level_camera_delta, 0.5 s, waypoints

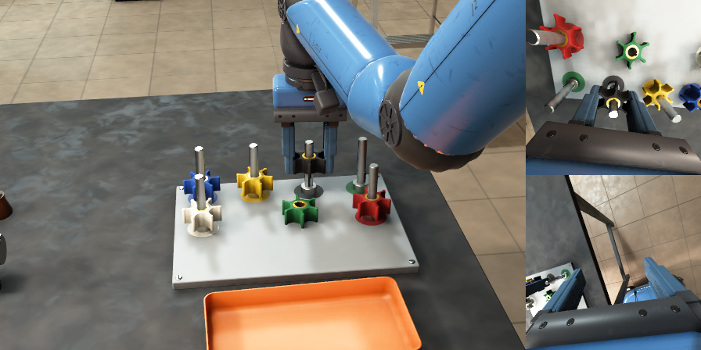R 355 400 902, -18 94 29, 98 20 -5, 94. L 51 511 880, 0 100 0, -100 0 1, 44. Camera 571, -1 52 86, 100 3 0

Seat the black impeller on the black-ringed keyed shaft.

R500500500 L501512499500500500490
